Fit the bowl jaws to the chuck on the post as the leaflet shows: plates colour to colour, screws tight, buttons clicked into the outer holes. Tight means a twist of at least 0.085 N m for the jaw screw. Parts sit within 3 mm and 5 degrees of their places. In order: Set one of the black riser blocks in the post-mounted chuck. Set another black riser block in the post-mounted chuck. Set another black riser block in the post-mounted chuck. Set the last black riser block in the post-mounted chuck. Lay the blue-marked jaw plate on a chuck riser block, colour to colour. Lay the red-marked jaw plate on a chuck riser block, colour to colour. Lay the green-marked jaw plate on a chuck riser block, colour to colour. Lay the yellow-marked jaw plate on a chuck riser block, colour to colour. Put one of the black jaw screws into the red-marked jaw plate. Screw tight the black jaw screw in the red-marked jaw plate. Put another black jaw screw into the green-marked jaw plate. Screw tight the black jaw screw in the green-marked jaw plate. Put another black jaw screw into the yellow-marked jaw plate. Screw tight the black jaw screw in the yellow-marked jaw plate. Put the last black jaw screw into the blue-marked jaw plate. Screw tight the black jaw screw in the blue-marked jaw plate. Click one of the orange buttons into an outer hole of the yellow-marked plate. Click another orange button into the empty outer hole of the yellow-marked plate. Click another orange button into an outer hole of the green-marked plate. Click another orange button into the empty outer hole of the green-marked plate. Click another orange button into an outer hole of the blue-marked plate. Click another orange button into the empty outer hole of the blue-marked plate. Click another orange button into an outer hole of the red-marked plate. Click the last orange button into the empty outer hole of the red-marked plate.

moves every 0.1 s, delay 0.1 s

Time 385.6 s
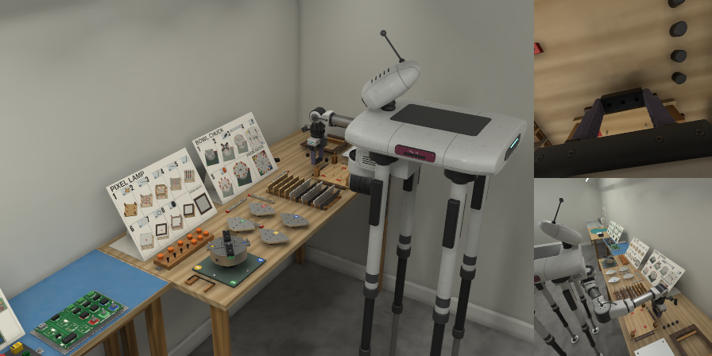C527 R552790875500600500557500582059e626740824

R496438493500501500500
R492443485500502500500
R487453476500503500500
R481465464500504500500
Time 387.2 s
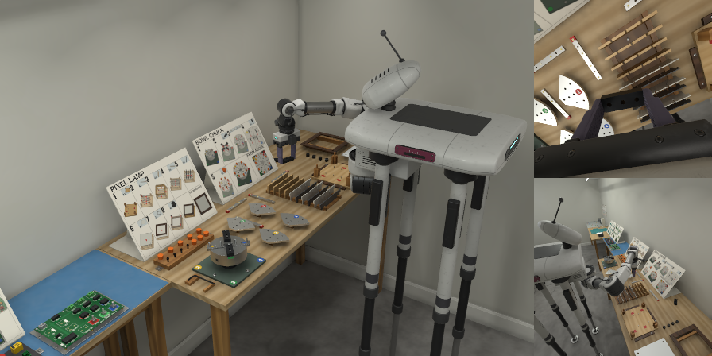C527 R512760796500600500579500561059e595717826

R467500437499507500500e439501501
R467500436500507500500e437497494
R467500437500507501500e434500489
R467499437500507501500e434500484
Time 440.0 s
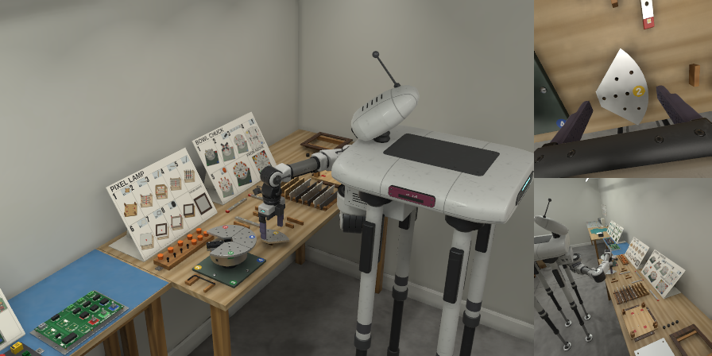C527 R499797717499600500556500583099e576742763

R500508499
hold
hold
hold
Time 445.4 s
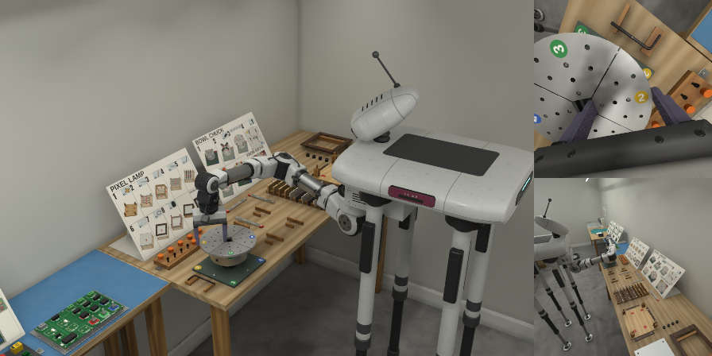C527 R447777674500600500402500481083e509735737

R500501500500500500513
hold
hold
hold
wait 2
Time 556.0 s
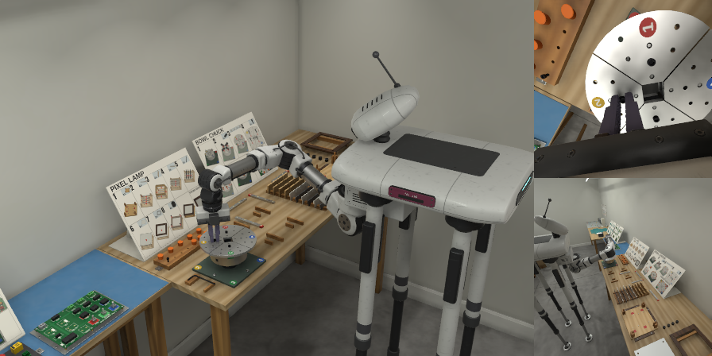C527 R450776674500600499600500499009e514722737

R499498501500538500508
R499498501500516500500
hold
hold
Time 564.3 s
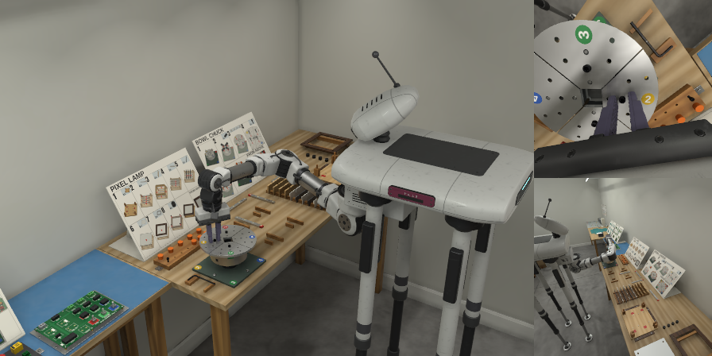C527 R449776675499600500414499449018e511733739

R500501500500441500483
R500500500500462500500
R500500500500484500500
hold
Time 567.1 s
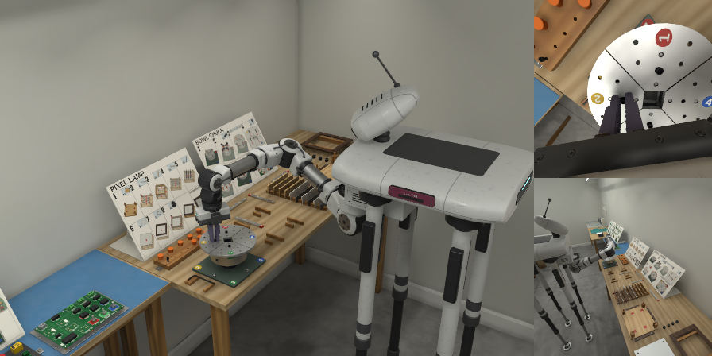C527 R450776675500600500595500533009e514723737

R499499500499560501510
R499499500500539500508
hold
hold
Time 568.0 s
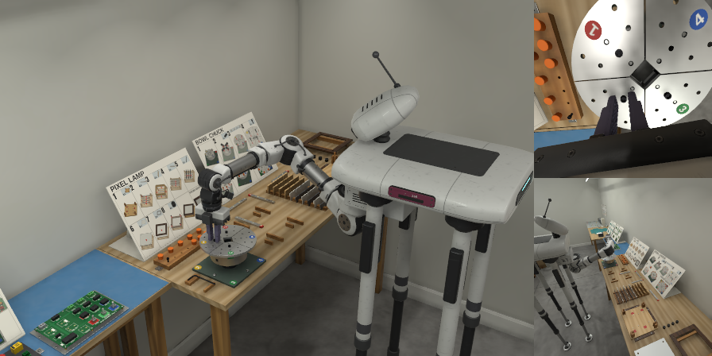C527 R449776675500600500590500456017e515718736

R500482500500499500500
R497478500500494501500
R494482501500488500500
R490488501500481500500
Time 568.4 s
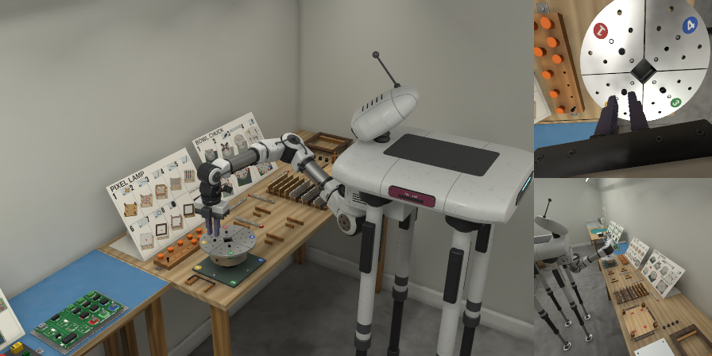C527 R448768675499600500593501463017e515716735

R486492501500474500500
R482496501500465500500
R479499502500458500500
R476501502500453500500e481520492
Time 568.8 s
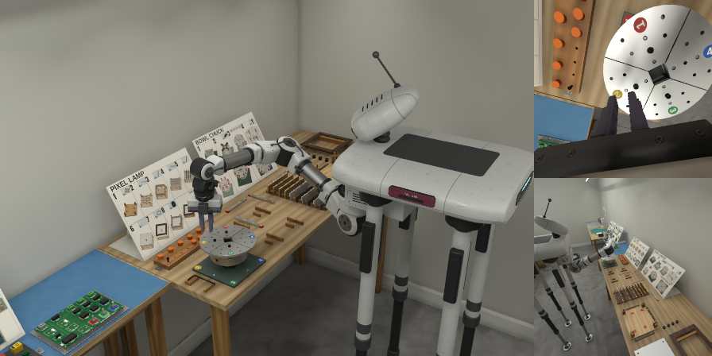C527 R441766675500600499600500509017e510720732

R474501502501450500500
R473501502501448500500
R474501502500448500500
R474500502500448500500
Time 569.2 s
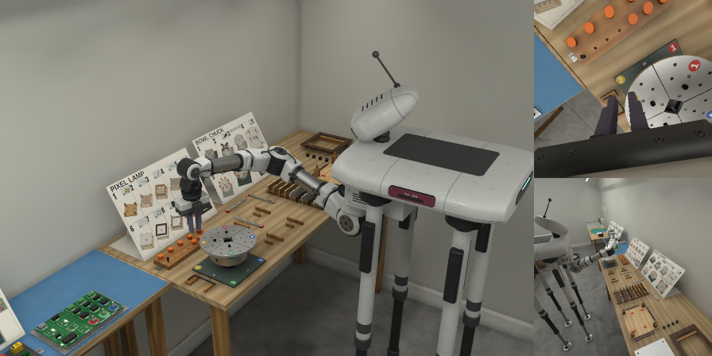C527 R432766676500600500575500566017e504726728

R474500502500448501503
R473500502500448501500
R474501502500448500500
R474502502500448500500
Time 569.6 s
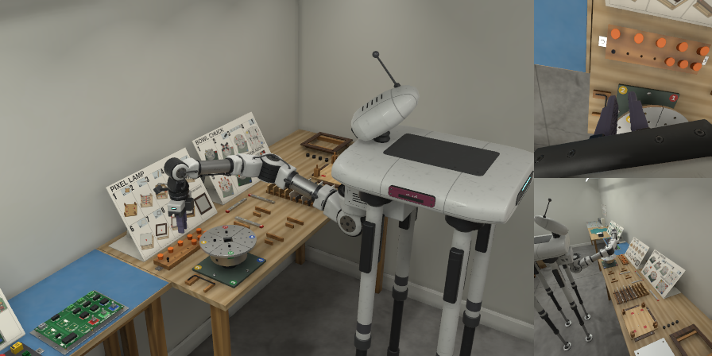C527 R419766677500600499501501600017e496730718

R475504502500450500500
R478508502500455500500
R481512501500461501500
R484516501500468501500
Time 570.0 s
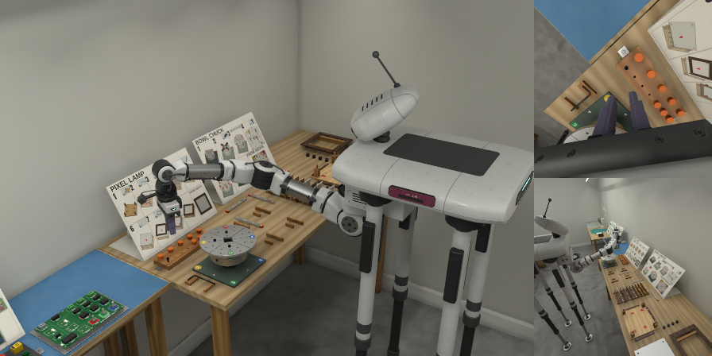C527 R410769677500600500441500581020e490733710

R488520501500475500500
R492526501500485500500
R496531500500492500500
R498527500
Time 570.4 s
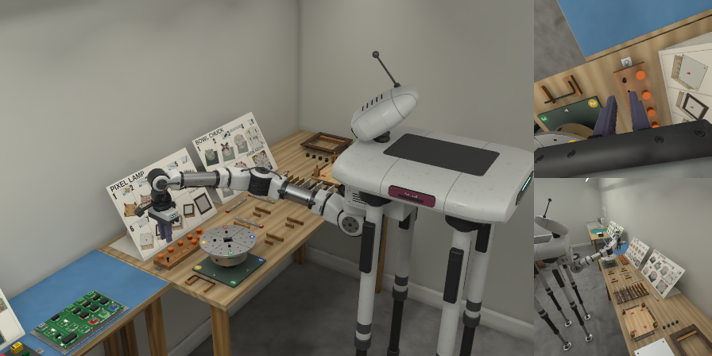C527 R406779678500600500423500563020e489738709

R500520500
R500510500500500501500
hold
R500500500
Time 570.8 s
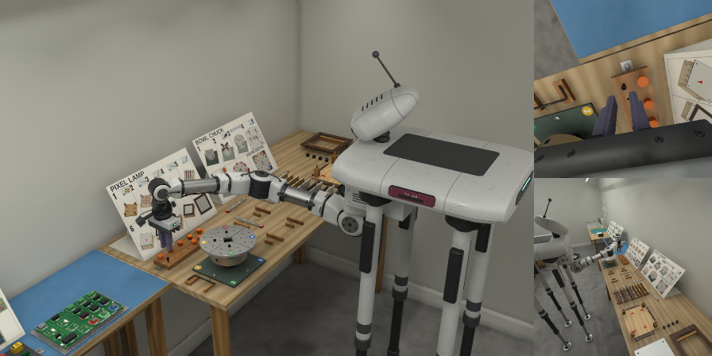C527 R406784678500600500422500563020e489740710

hold
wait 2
R500508500
R499517501
R499524501
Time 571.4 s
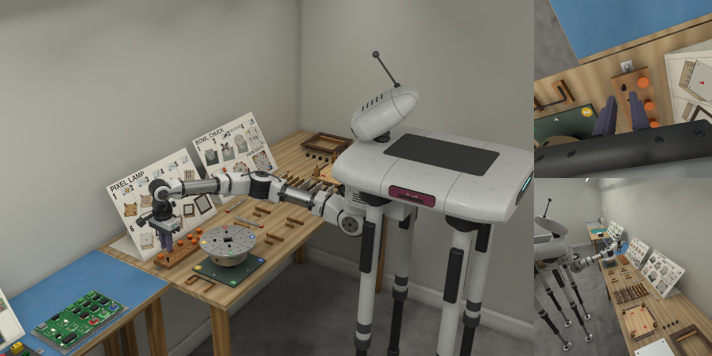C527 R406788678500600500422500563020e489742711

R499523501
R500520500
R500514500
R500508500
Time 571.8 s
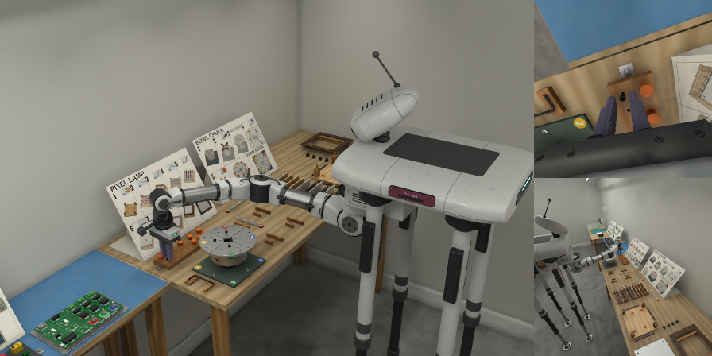C527 R405796678500600500422500563020e489746712

hold
hold
R500500499500500500480
hold
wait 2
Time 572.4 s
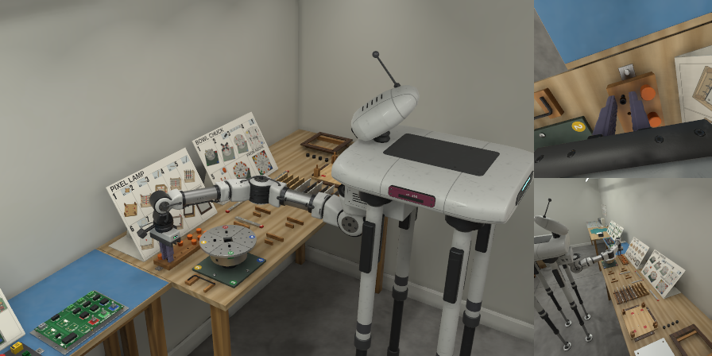C527 R405796678500600500422500563019e489746712

hold
hold
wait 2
R500489500
R500478500
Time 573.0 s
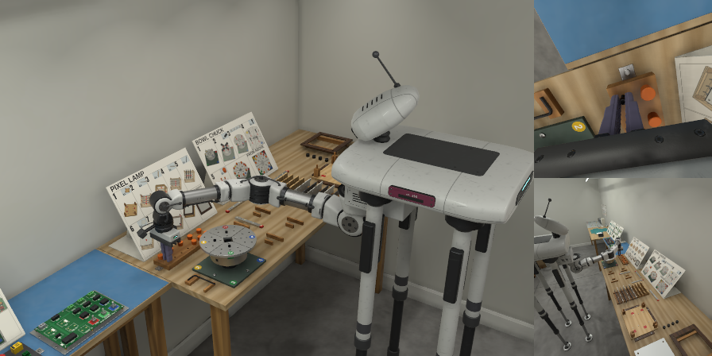C527 R405796678500600500422500563009e489746712

R501464500
R502456500500498500500
R507449501500491500500
R513447501500482499500
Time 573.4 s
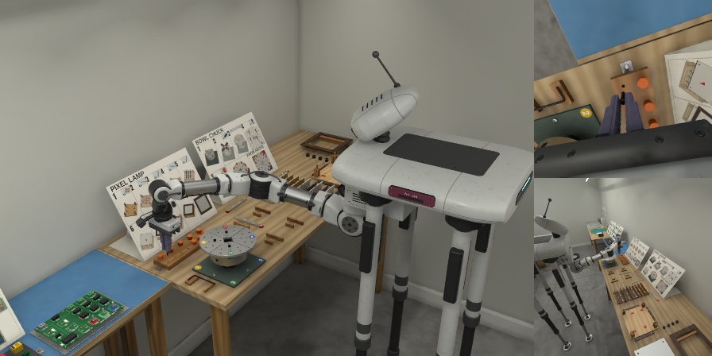C527 R406781678499600500421500561009e489737710

R521453501500473499500
R527462500500466500500
R532472501499459500500e519484525
R537478501499452499500e521486527
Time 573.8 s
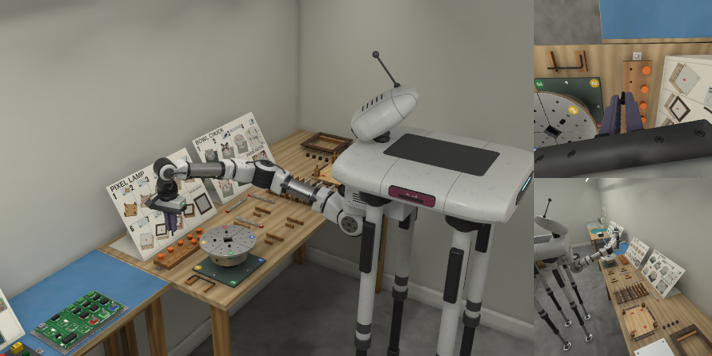C527 R416763678499600500403499524009e495729717

R540486501499448499500
R542491500500447499500
R542496501499446500500e525494529
R542499501499446499500e525496527
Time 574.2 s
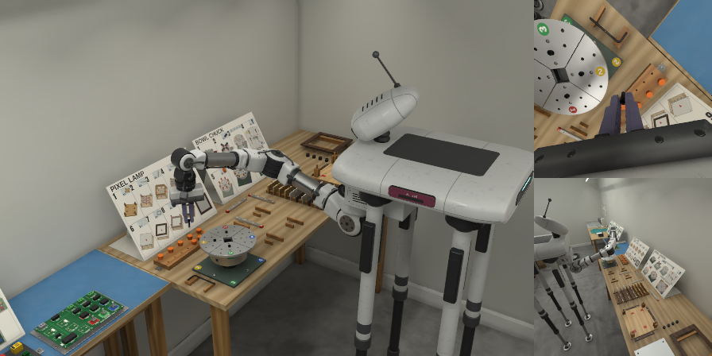C527 R432757678499600500412499453009e504726729

R543500501500446499500e525494524
R542501500500446499500e524498523
R542500500499446500500e524500522
R542500500499446500500e525499520
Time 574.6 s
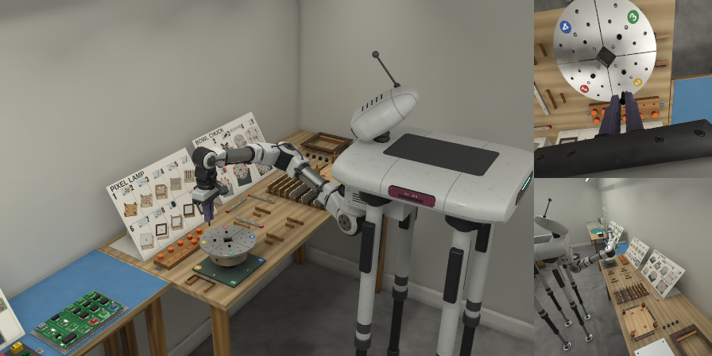C527 R450757679499600500470500405009e514725739

R540500500499449499500e521502517
R536500500500454499500
R529503501500462500500e512511513
R523507500500470500500e515500510
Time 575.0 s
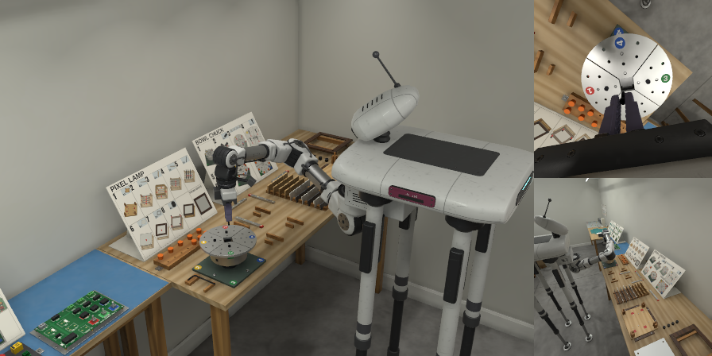C527 R466757679499600500538500407009e522727745

R516513500500479499500e512500508
R510517500500487499500
R504519500499494500500
R501516500
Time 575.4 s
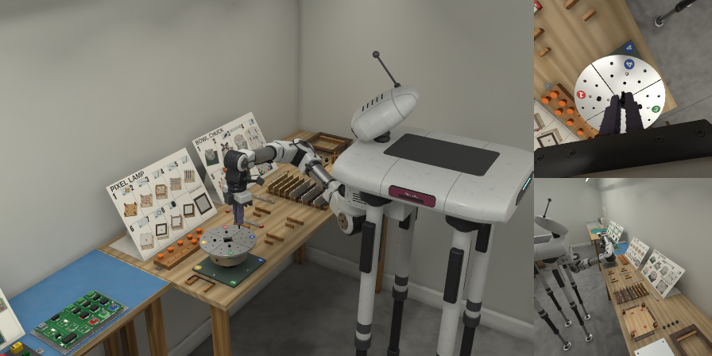C527 R472763679500600500561500421009e525729748

R501509500
R500503500500500500500
hold
hold
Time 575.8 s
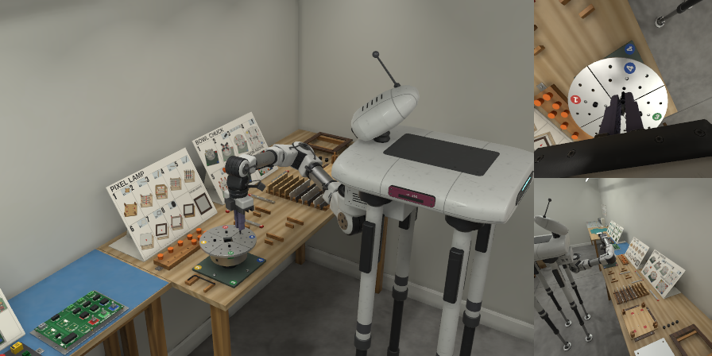C527 R472766679500600499562499422009e525730749

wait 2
R501505499
R502510499
R501511499
R501509499
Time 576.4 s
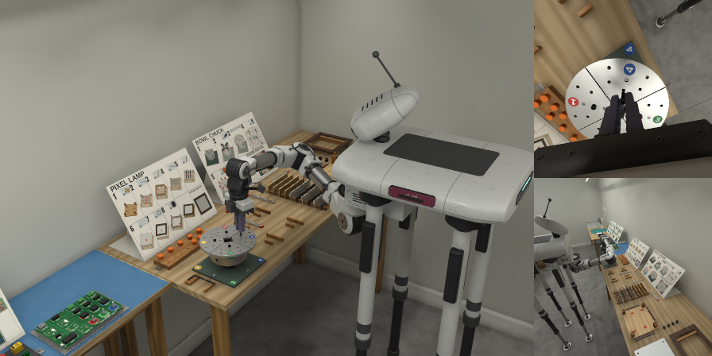C527 R472769679500600499562499421009e525732749

R500508499
R500507500
R500505501
hold
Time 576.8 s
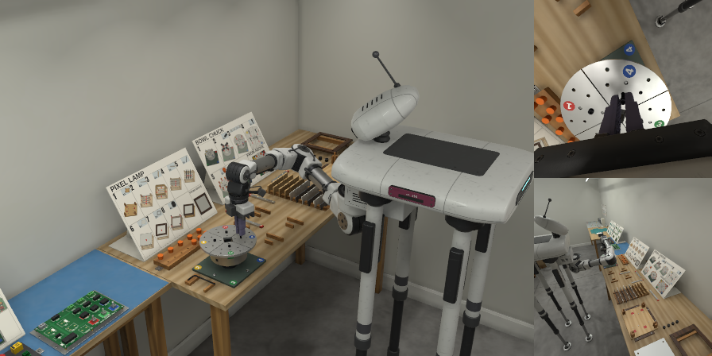C527 R472772679500600499562499421009e525733749

R500500500
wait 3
R500504500
R500508499
R500510499
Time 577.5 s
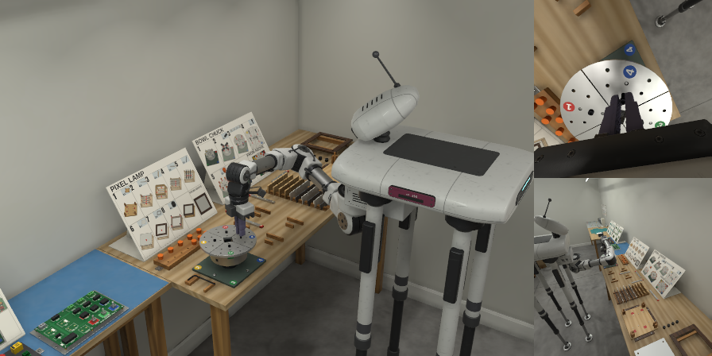C527 R472773679500600499562499421009e525734750

R500508499500504500500
R500505500500524500500
R501502500500546500500
R501502500500559499500e508476497
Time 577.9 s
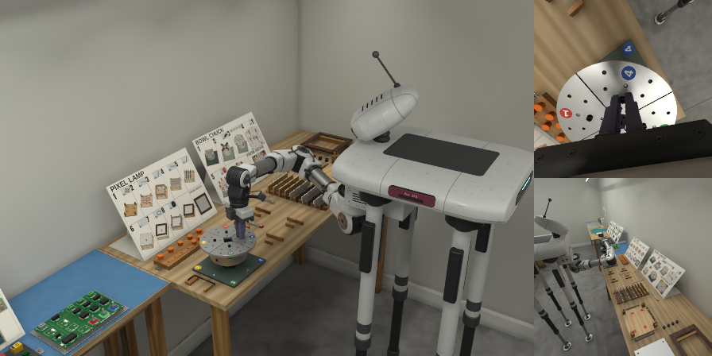C527 R472776679499600499544499410008e526732750

R501502500500562499500
R501502500500563499500
R501502500500563499500e504489497
R501502499499563499500e502496499
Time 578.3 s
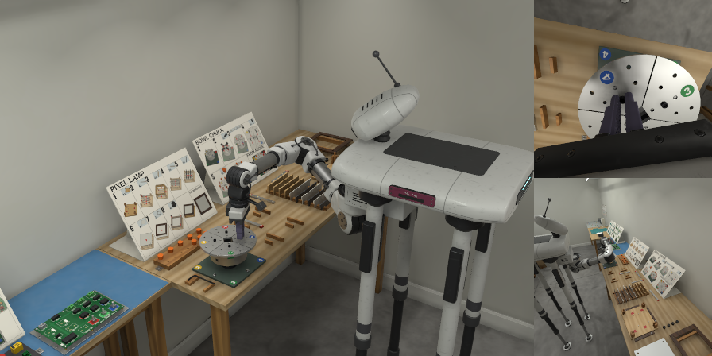C527 R472776679499600500469499405008e529724749

R501502499499562499500e499503500
R500502499499562499500e500498499
R500502499499562499500e499502500
R500502498499563499500e499503501
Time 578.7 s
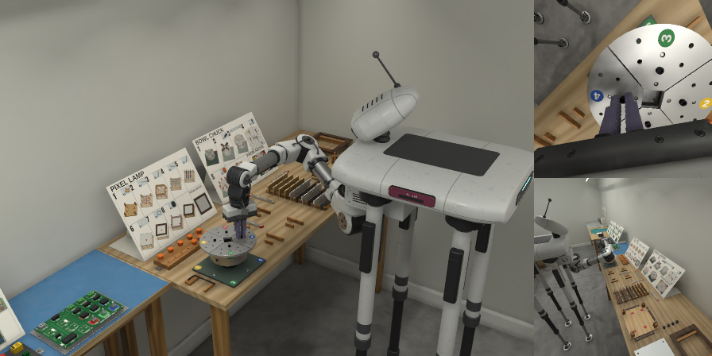C527 R472776679500600500404500473008e530723748

R500502498500563500500e498503500
R499502498500563500500e499500500
R499501498499562500500e500499500
R499501499499562500500e499503501
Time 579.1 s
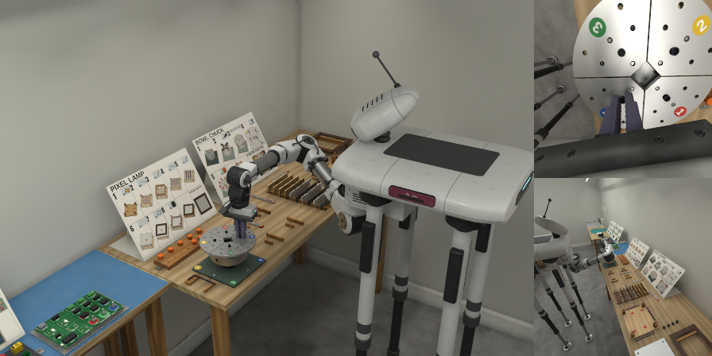C527 R473776679500600500418500558008e529723748

R499501499499563500500e500501500
R499501499499563500500e499503500
R498501499500563500500e500498499
R498501499500563500500e498503500
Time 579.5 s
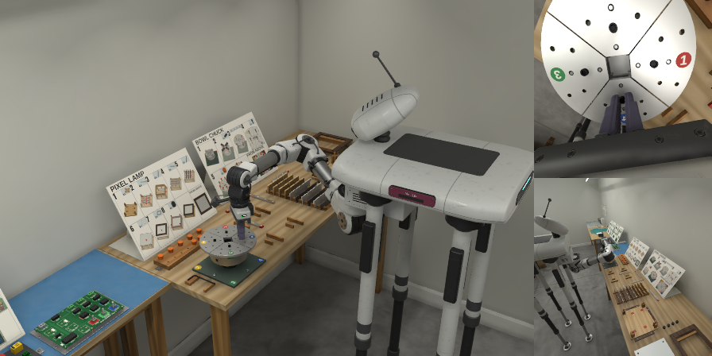C527 R473776679500600500492500600008e529723748

R498501499499563500500e501497499
R498501500499562500500e500502501
R498501500500562500500e500500500
R499501500500563500500e499503501
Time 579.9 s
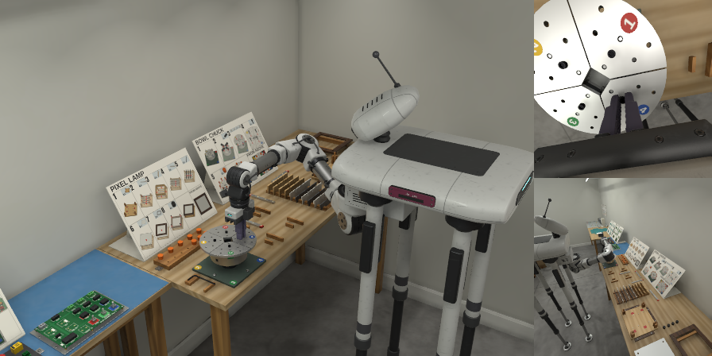C527 R473776679500600499572500570008e529723748

R499501500500563500500
R499501500500563500500e503491498
R499501501500558500510e502496499
R499501501500537499509
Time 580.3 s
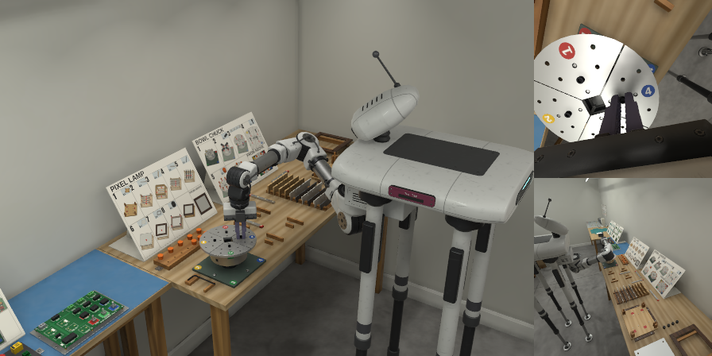C527 R472776678499600500599501488008e530721748

R500501501500515500500
R500501501500503500500
R500500500
hold
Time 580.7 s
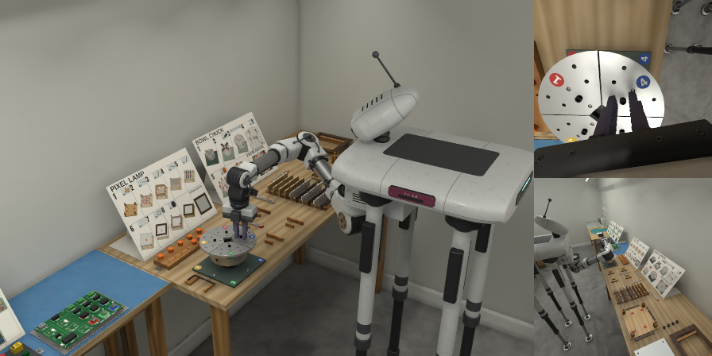C527 R472776679500600499594500466017e530720748

hold
hold
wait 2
R500499500500475500500
R500499500500450500500e492522505
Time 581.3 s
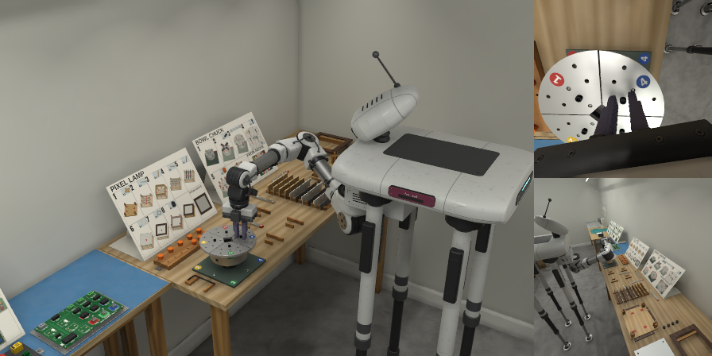C527 R472776679500600500595500469017e530721748

R500499500500438500500
R500500500500437500500
R500500500500437501500e491525503
R500500500500437501500e496513502
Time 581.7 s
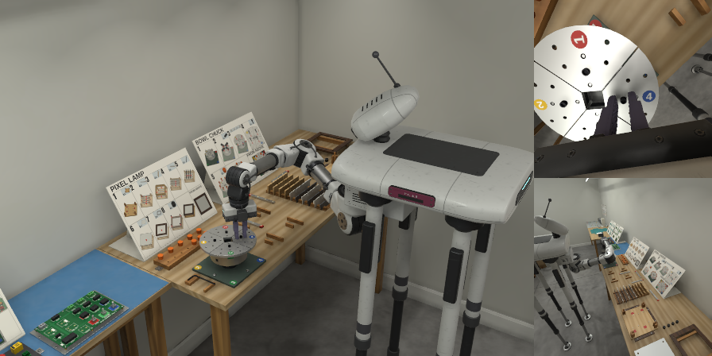C527 R472776679500600499585500552017e526732750

R500501500500437500500e498506501
R500500500500437500500e500499500
R500500499500437501500e499500499
R500500500500437501500e501498500
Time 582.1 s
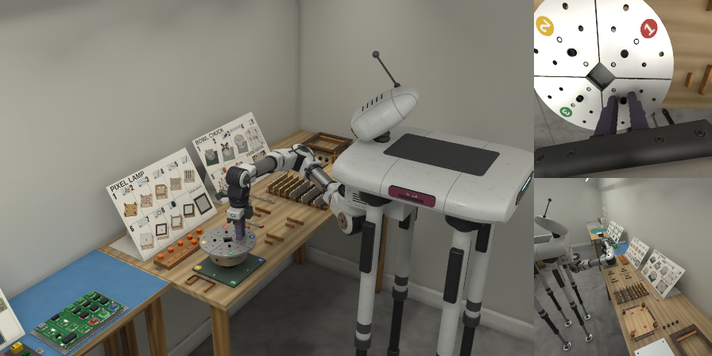C527 R472776679500600499513501599017e526733750

R500500500500437501500e500501500
R500500500500437500500e501498500
R500500500500437500500e500500500
R500500500500437501500e499503500
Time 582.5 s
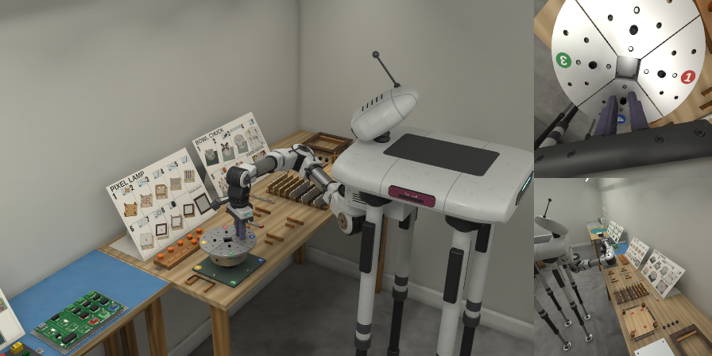C527 R472776679500600499430500572017e526733749

R500500500500437501500e500502501
R500500500500437500500e499501500
R500500500500437500500e501497500
R500500500500437500500e500500500
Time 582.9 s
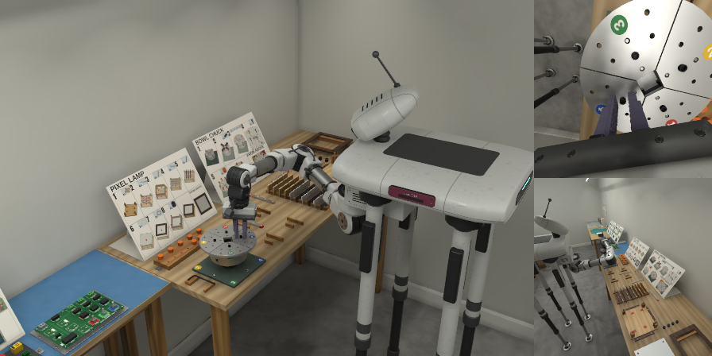C527 R472776679500600499400500491017e525733750

R500500500500437501500e501498500
R500500500500437500500e500502501
R500500500500437500500e501498500
R500500500500441500483
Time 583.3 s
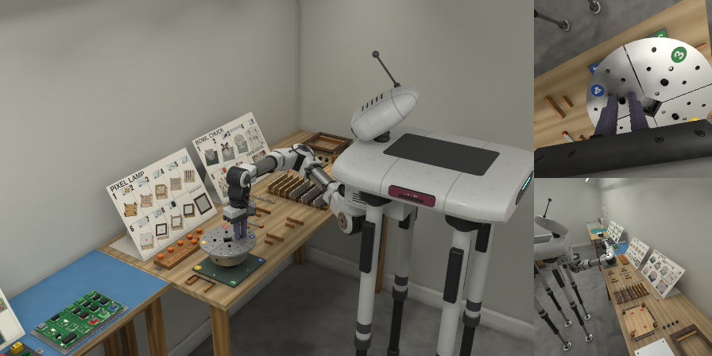C527 R472776679500600499445499416017e526733750

R500500500500462500500
R500500500500484500500
hold
hold
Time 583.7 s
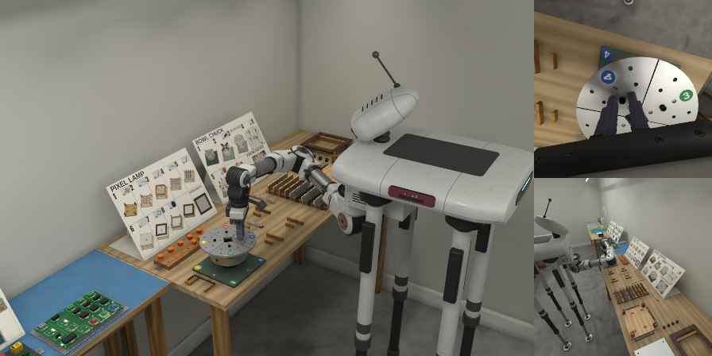C527 R472776679500600499488499401017e525735750

hold
R500501499500505500500
R500500499500525500500
R500500499500548500500e508480499
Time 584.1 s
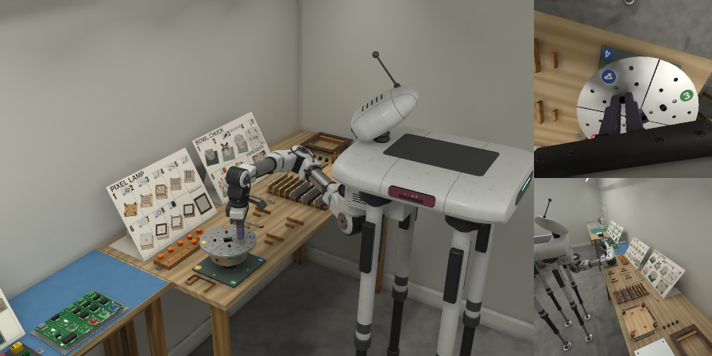C527 R472776679500600500482500402009e525734750

R500500499500561500500
R500500499500563500500
R500500499499563500500
R500500499499563500500e505490499
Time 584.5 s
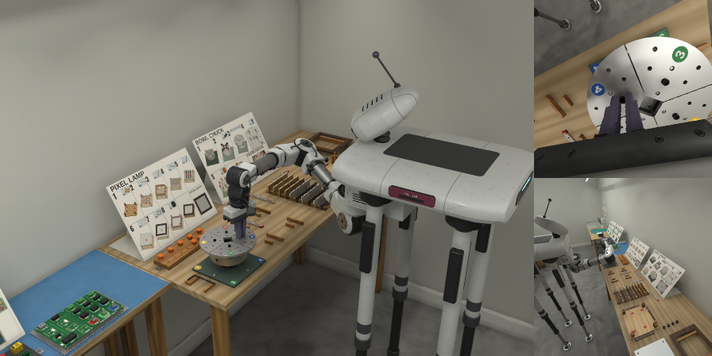C527 R472776679500600500415500448009e529724748

R500500499500563500500e500499500
R500500499500563499500e499502501
R499500499499563500500e500500500
R499500499499563500500e501498500
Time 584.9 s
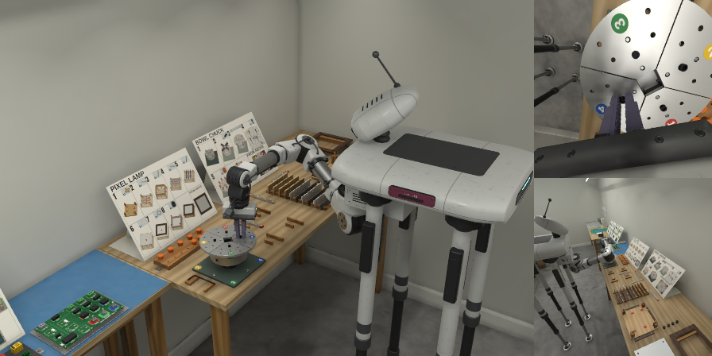C527 R472776679500600500406500534009e529723748

R499500499500563500500e499501500
R499500499500563500500e500500500
R499500499499563500500e499504501
R499500499499563500500e501497499
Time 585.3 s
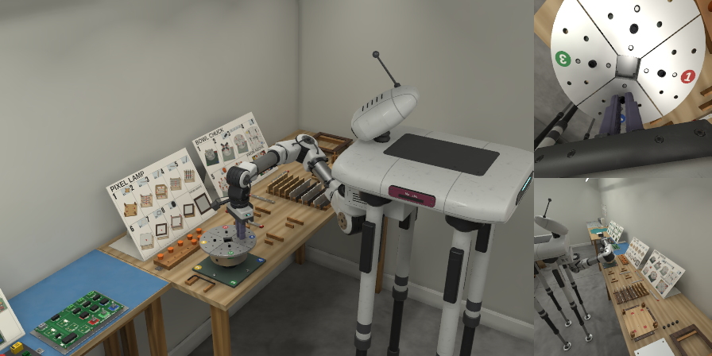C527 R472776679500600500468500595009e529723748

R499500499500563500500e499501500
R499500499500563500500e500500500
R499500500499563500500e500503501
R499499500499563500500e499504501
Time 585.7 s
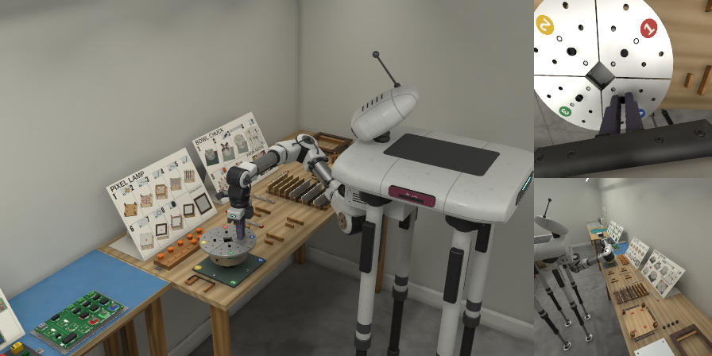C527 R472776679500600500554500584009e530723748

R499499500500563499500e499500500
R499499500500563499500e501493498
R499499500500563500500e502495499
R499499500500559500510
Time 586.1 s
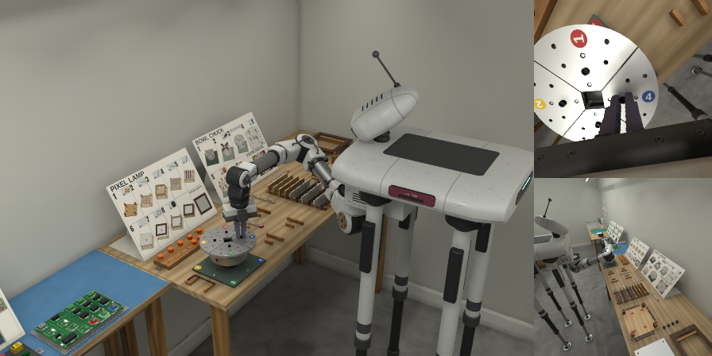C527 R472776679500600499599500511009e530722748

R499499500500538500508
R500499500500516500500
hold
hold
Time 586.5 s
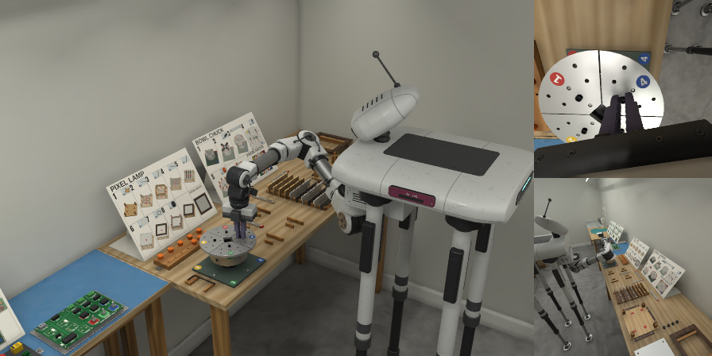C527 R472776679500600499594500466018e531719747

hold
hold
hold
R500500500500475500500e495513503
R500500500500450500500
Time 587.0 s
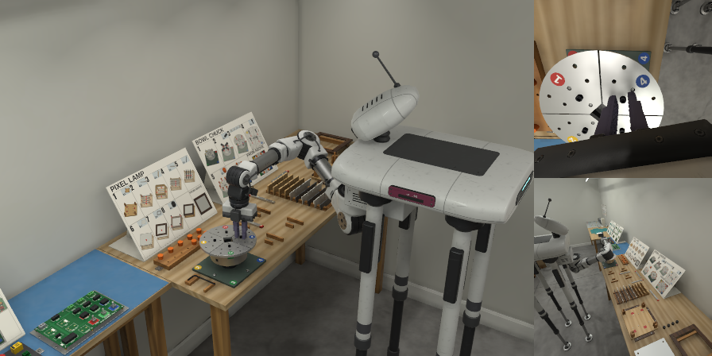C527 R472776679500600499595500468017e530720748

R499501500500438500500e489529506
R500501500500437501500
R500501499500437501500
R500500500500437501500e495513501
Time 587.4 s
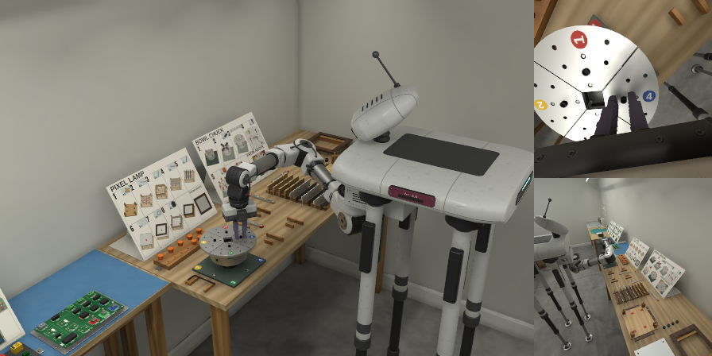C527 R472776679500600499585501552017e526731750

R500500500500437500500e497506500
R500500500500437500500e498506501
R500500500500437501500e499500499
R500500500500437501500e500500500
